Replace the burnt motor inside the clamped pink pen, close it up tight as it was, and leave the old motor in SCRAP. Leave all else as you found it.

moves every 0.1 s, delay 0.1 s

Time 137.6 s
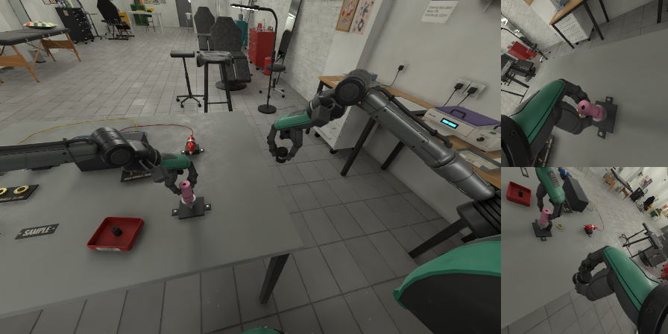C542 R526575346500600500418500557023t515527624i524565625m506566625r490543556l478542551e609559286 L458600336499600500438500421021t515471623i524434625m506437625r490457556l478458551e395527253 E480534

L500501498499544499500e511545511
L500501498499551500500
L500501497500556500500t503487497i498514496
L500501497499558500500
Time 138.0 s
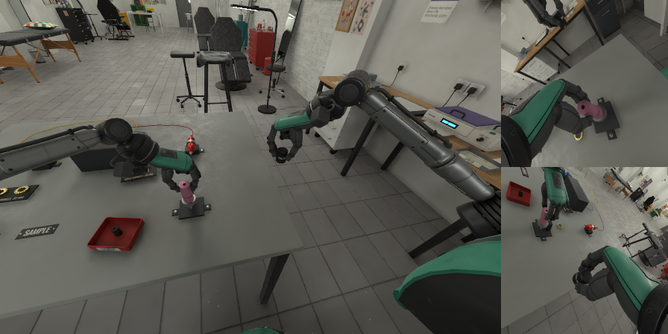C542 R526575346500600500418500557023t515527624i524565625m506566625r490543556l478542551e609559286 L458600337500600501407500462021t515471623i524433625m506437625r490457556l478458551e399544257 E480534

L500501497499555499500
L499501497499546500500e550496530
L499501497499533500500
L498500497499517501500t505485496i499513496m500504499
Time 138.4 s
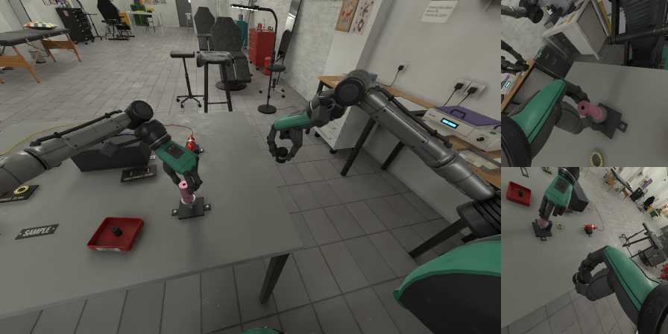C542 R526575346500600500418500557023t515527624i524565625m506566625r490543556l478542551e609559286 L459601336501600501410500544021t514472624i523434625m506437625r490457556l478458551e418546271 E480534

hold
L497501498
hold
hold
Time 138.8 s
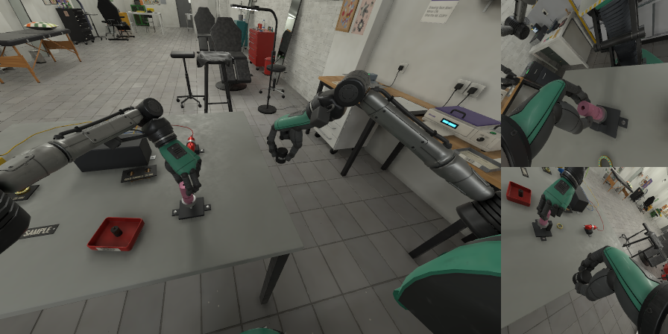C542 R526576346500600500418500557023t515527624i524565625m506566625r490543556l478542551e609559286 L459601336500600500418500557021t514472624i524435625m506438625r490457556l478458551e424545273 E480534

L500499499500500500500
hold
hold
hold
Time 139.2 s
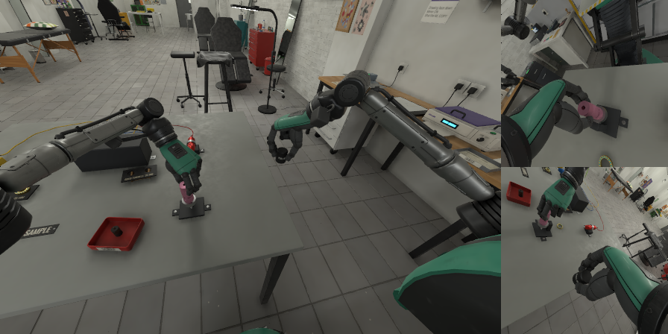C542 R526575346500600500418500557023t515527624i524565625m506566625r490543556l478542551e609559286 L459600337500600500418500557021t514472624i524435625m506438625r490457556l478458551e424545274 E480534

L500499499500500500500
hold
hold
hold
Lt505484495m500502499
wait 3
L498500498500498500500t504486497i498511497m500502500
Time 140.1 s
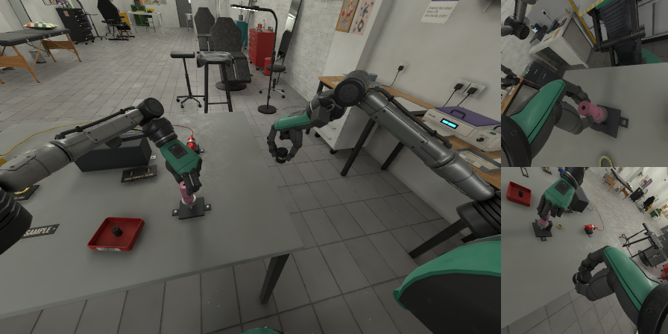C542 R526575346500600500418500557023t515527624i524565625m506566625r490543556l478542551e609559286 L459600337500600500418500557021t515472624i524435625m506438625r490457556l478458551e424545274 E480534

L497501498500494501500t502494499i499505499m500501500
L496501498499484501500t500501500i500499500m500499500
L497501498499473500500i500499500
L496501498500459500500t501502500i500498500m500498500e453503473
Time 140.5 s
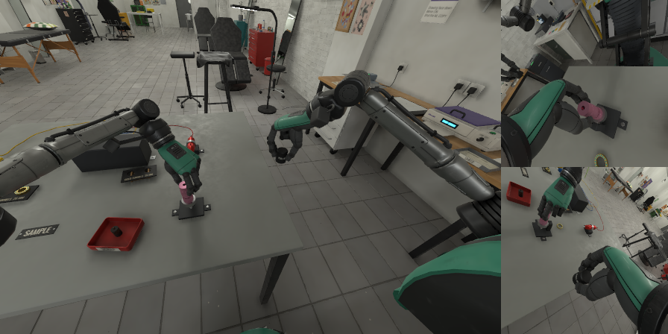C542 R526576346500600500418500557023t515527624i524565625m506566625r490543556l478542551e608559286 L459601336500600500410500544024t514474624i524434626m506436625r490457556l478458551e420545272 E480534

L497500499500448500500t501502500i500498500m500498500e448500465
L497499499500442500500t501504500i500496500m500496500
L498499499500442500500i500494499m500494499r500501502l500501501e460488465
L499499498501447499500t500503500m500493499r500502506l501502505
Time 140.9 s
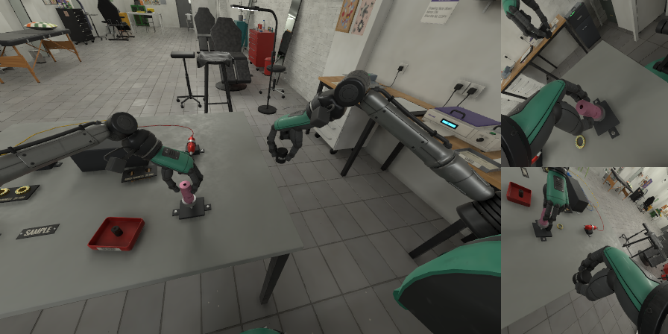C542 R526575346500600500418500557023t515527624i524565625m506566625r490543556l478542551e609559287 L458601336499600499403499474032t515477624i524430626m506431626r490457556l478458551e402546260 E480534

L500499498501452499500i499498500r500502505l500502504
L501499498500456499500m500499500r500503504l501501506
L501498499500459500500i499501500r500502503
L501499499500460500500i500501500r500501503l501501504
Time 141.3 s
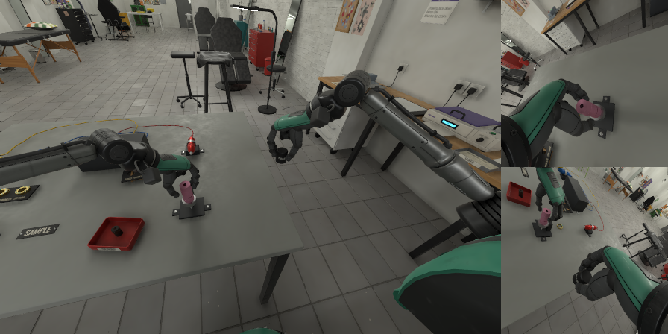C542 R526575346500600500418500557023t515527624i524565625m506566625r490543556l478542551e609559287 L458601336500600499440499420038t515479624i524426625m506426625r490460562l478460557e393538251 E480534

L501500499500457500500l500500502
L500500500500452500500r500500502l500500501
L500499500500448501500r500499501
L500499500500445501500r500499501e526503527
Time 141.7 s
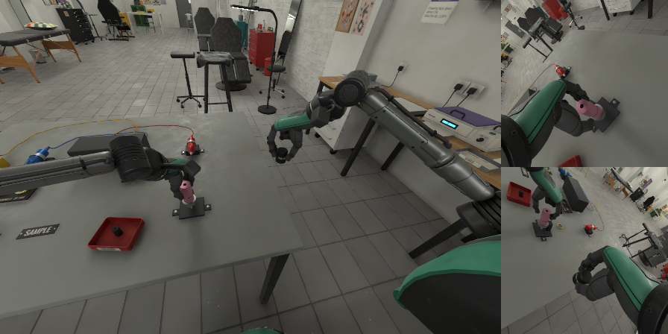C542 R526575346500600500418500557023t515527624i524565625m506566625r490543556l478542551e609559287 L458601335500600499498499400037t515479624i524427625m506426625r490461565l479461559e394536253 E480534

L502499500500442501500r500499501
L501499500500441501500e540505533
L501500499500441501500
L501500499499441501500
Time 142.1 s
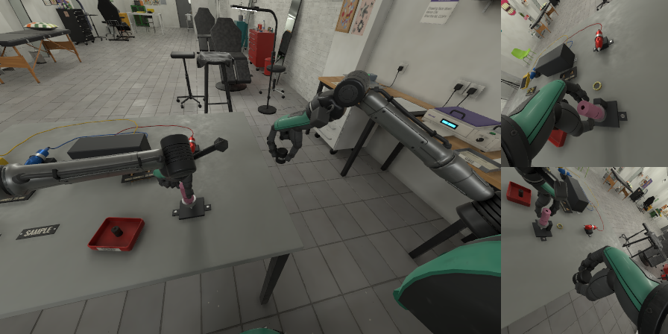C542 R526576346500600500418500557023t515527624i524565625m506566625r490543556l478542551e609559287 L458601335501600500563500423037t515479624i524427625m506426625r490460566l479461559e406538264 E480534

L502501499498441501500e548509525
L502501499498442501500e549494522
L502500499499445501500t500497500i500504500m500503500e546484518
L501498500500453500500t500491500i500509500m500509500e537490512
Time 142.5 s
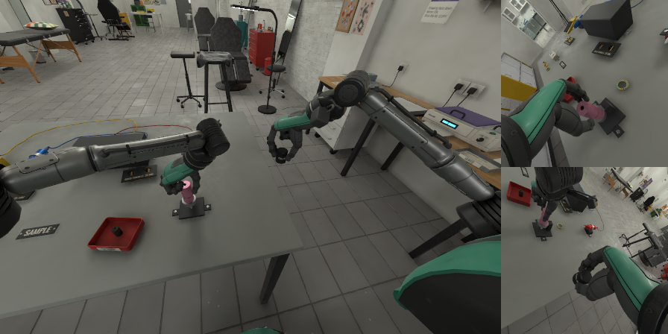C542 R526576346500600500418500557023t515527624i524565625m506566625r490543556l478542551e609559286 L458601335500600500600500504037t515479624i524427625m506427625r490460566l479461559e425540274 E480534

L501498500500465500500t500498500i500501500m500501500
Li500501500m500500501
L499500499499500500500i500501500m500503500
L499500499500513500500i500501500e492490498
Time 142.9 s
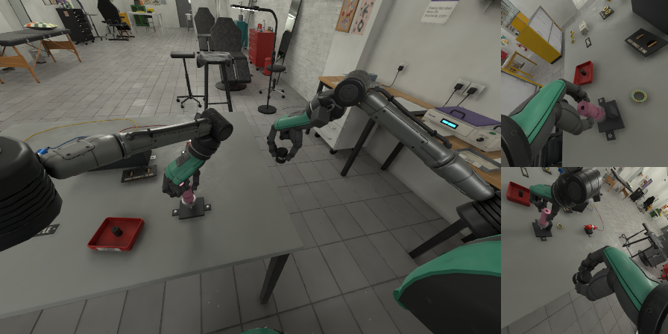C542 R526575346500600500418500557023t515527624i524565625m506566625r490543556l478542551e609559286 L459601335500600500590500543030t515476624i524431625m506430625r490460566l479461559e436539278 E480534

L499500500500523500500i500499500m500505500
L499499499500535500500t501495499i500503499m500501499
L499500499500545500500t500500501i500501500m500501500e469483490
L499500499500553499500t500496500i500504500m500501500
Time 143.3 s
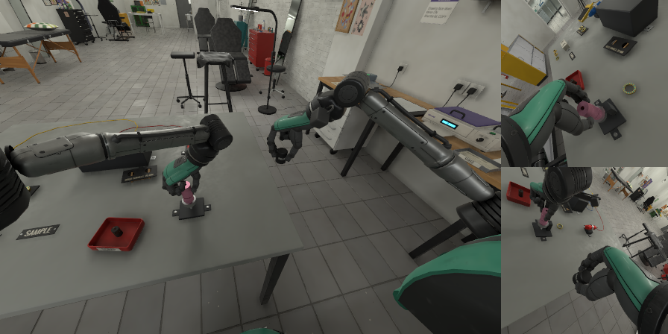C542 R526576346500600500418500557023t515527624i524565625m506566625r490543556l478542551e609559287 L458601335500600500600500505026t515475624i524433625m506435625r490460566l479461559e430535276 E480534

L499500499500558499500t500496500i499501500m500502500
L499499500500559499500t501489497i499504498m500505498r500500497l500500498
L499499500500560500500t501484495i499507497m500507497l501500497
L499499500501560499500t501486496i499508498r500500497e456493468
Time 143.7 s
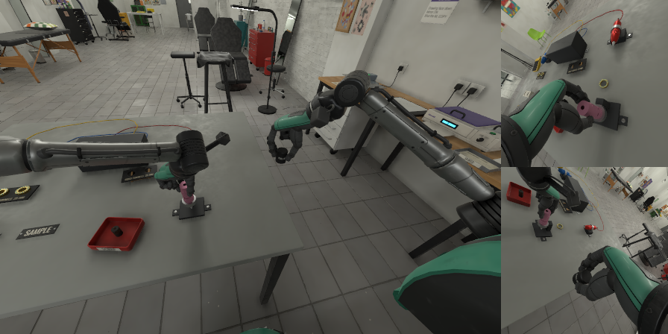C542 R526575346500600500418500557023t515527624i524565625m506566625r490543556l478542551e609559287 L458601335500600499573500431023t515473624i523433625m506437624r490460564l478461558e414528269 E480534

L500499500501559499500t501486496i499510498m500507498r500500497l501499497
L500499500500557499500r500500497e469497471
L501499500500555499500r500500497l500500498
L501499499500548499500r500500497l500500498
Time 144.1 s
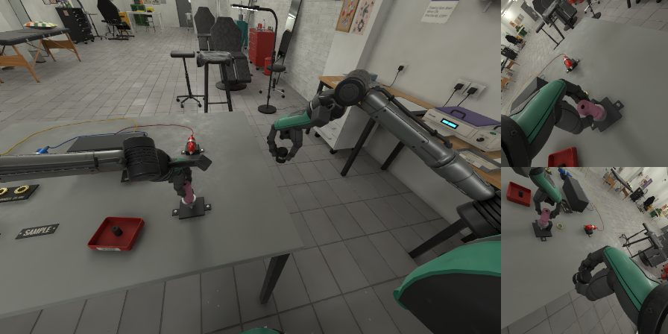C542 R526575346500600500418500557023t515527624i524565625m506566625r490543556l478542551e609559286 L458601335499600500498499400021t516471623i524433625m506437625r490460561l479460555e399526257 E480534

L501499499500541499500
L501499499500537499500t500488497m499508497r500499498l500499498
L501499499500536499500
L502499499499536499500e499532501
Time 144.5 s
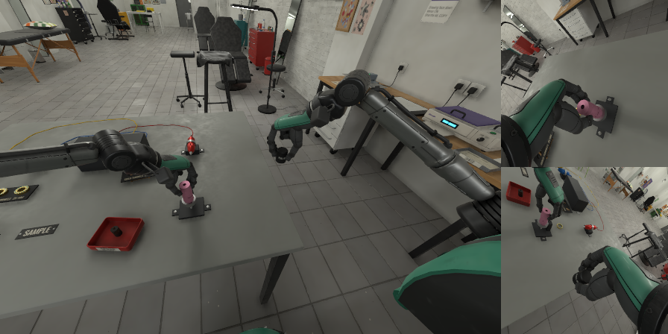C542 R526575346500600500418500557023t515527624i524565625m506566625r490543556l478542551e609559286 L458601336499600500449500414021t515471623i524433625m506437625r490460558l479460553e394528252 E480534

L501499499499536499500r499499499l500499499e503543504
L501499499499540499500e511545510
L500499499499549499500
L500499499498557499500r500499499l500500499
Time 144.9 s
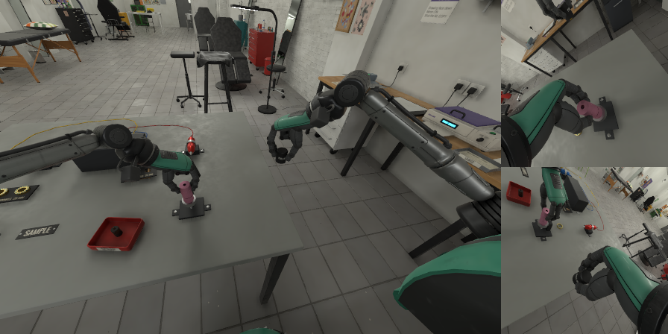C542 R526576346500600500418500557023t515527624i524565625m506566625r490543556l478542551e609559286 L458601336499600501409500459021t514471624i524433625m505437625r490459557l478458552e396542254 E480534

L501499498498561499500
L501499498499557499500
L501499497499548500500e551492531
L500499497499533500500t502491497i499510497r500499500
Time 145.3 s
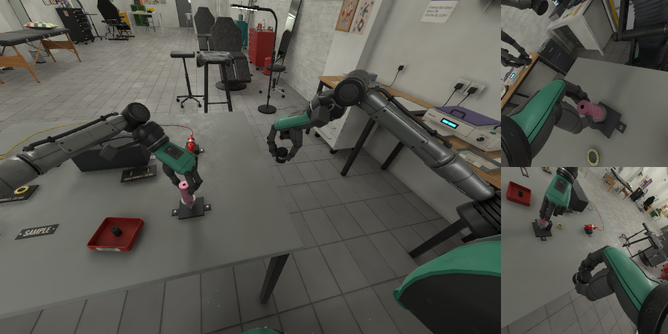C542 R526575346500600500418500557023t515527624i524565625m506566625r490543556l478542551e609559286 L458601337500600501407500537021t514471624i524433625m505437625r490458556l478458551e413548268 E480534

L499499497499517500500t502492498i499508498m501506498
Lt503490497i499509497m501507497
L498499498t503487497
Lt503486497i499509498m500508497
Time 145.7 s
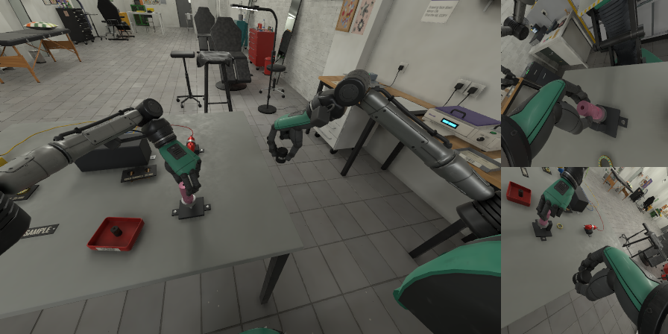C542 R526575346500600500418500557023t515527624i524565625m506566625r490543556l478542551e608559286 L459601336501600501418500557022t514472624i524434625m506437625r490457556l478458551e423546273 E480534

hold
L499499499500500500500
hold
hold
Rt499513496m500492496
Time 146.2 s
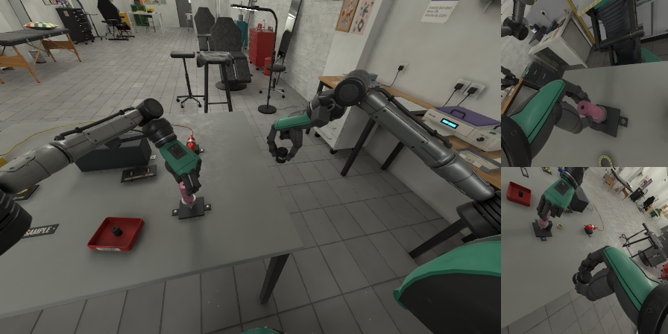C542 R526575346500600500418500557023t515527624i524565625m506566625r490543556l478542551e609559286 L459601337501600501418500558021t514472624i524434626m506437625r490457556l478458551e424546273 E480534

L499500498499499500500t502491498i499506498m500505498
L498499498499497500500t501498500i500502500m500501500
L497499498499492501500t500501500i500499500m500499500
L497499498499481501500t500501500i500498500m500499500
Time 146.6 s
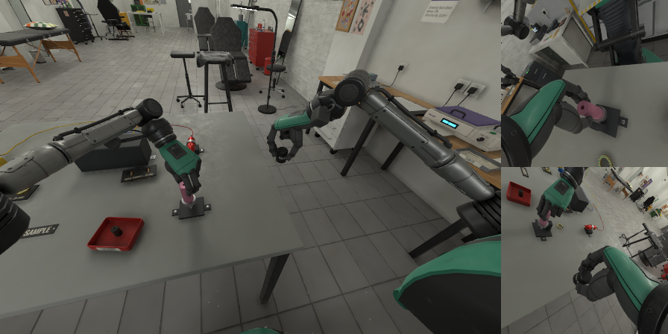C542 R526575346500600500418500557023t514527624i524564625m506565625r490543556l478542551e609559286 L459601336500600501417500556023t513472624i524433626m506436626r490457556l478458551e423546273 E480534

Rt501514497i499495499 L498500498499469500500t500502500i500498500m500499500
L498500498499456500500t500502500i500498500m500499500e453503471
L498500499499446500500t501506500i500494500m500493499r500501502l500501501
L498500499500441499500m500493498r500500504l501503503e452494462
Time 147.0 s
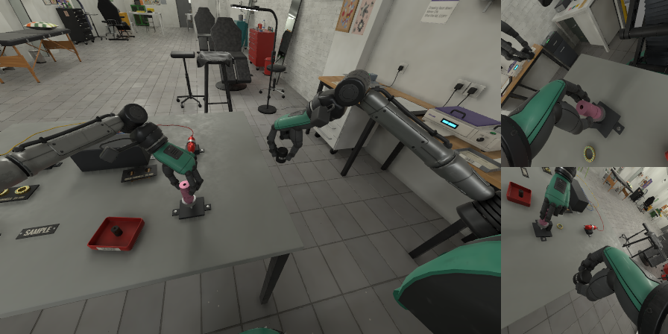C542 R526575346500600500418500557023t514527624i524564626m506566625r490543556l478542551e609559287 L458601336498600500401498511029t513474624i525430626m506431627r490457556l478458551e410547266 E480534

L500499498500442499500i499497499m500494498r500501504l501502505
L501498497500448499500t501501500i499501500m500499500r500503504
Rt502514496m500492497 L502499498500453499500r500502504l500500502
L502500499501457499500i500501500r500502504l500499503
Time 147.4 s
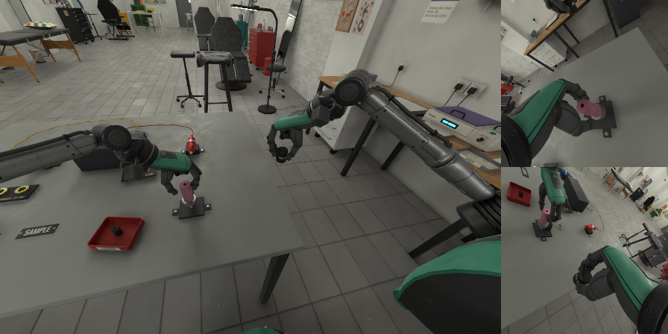C542 R526575346500600500418500557023t514527624i524564626m506566625r490543556l478542551e609559287 L457601336498600500416498445038t514479624i524426625m506425625r490459561l479461555e395542253 E480534

L501500499500458499500r500500502
L501499498500458499500r500500502l500500502
L500499499500455500500l500500501
L501499500500451501500r500500502l500500501
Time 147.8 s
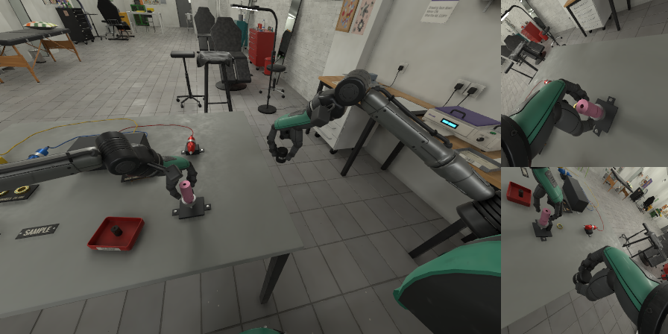C542 R526575346500600500418500557023t515527624i524565626m506566625r490543556l478542551e609559287 L458601335500600499469499405037t515479624i524427625m506427625r490460565l478460558e392537251 E480534

L501500500500446501500l501500501
L501500500500443501500e528504529
L501500500500442501500
L501499500500442501500e540506532
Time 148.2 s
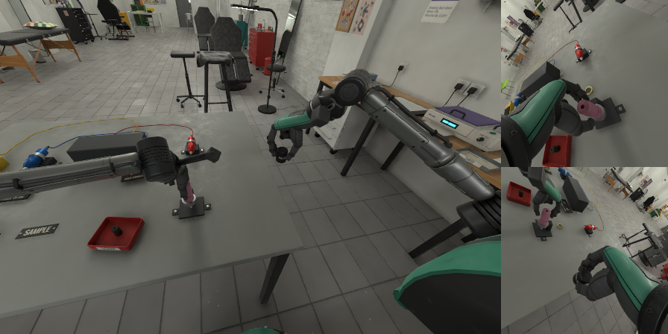C542 R526575346500600500418500557023t515527624i524565626m506566625r490543556l478542551e609559287 L458601335501600500543500410037t515479624i524427625m506427625r490460566l479460559e400538259 E480534

L501500499499441501500l500501500
L501500499499441501500e547510527
L502501498498441501500e548499524
L502501499498442501500e549486521
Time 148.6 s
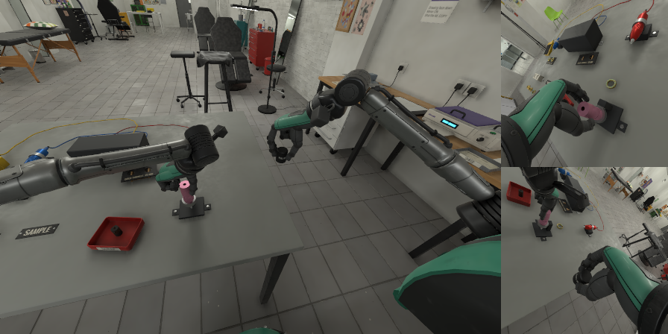C542 R526575346500600500418500557023t515527624i524565626m506566625r490543556l478542551e609559287 L458601335500600501595500470037t515479624i524427625m506427625r490460566l479461559e416542270 E480534

L502499500499447501500t500495500i500505500m500505500e545483516
L501498500500455500500m500510500
L501498500500470500500i500505500m500505500
L500500499499488500500t500496500i500505500m500505500
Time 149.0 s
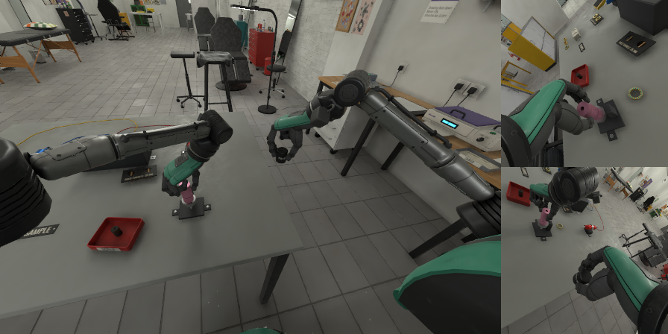C542 R526575346500600500418500557023t515527624i524565626m506566625r490543556l478542551e608559287 L458601335500600500592500538028t515475624i524431625m506434625r490460566l479461559e433538277 E480534

L499500500500505500500t500501500i500505500e498492500
L499500499500517500500t501495499i500501499m500503499r500499499e489487498
L499500499500527500500t501490498i499502499m500504499r500500497l500500498
L500500500500538500500t501487497i499503499m500504498l501500497
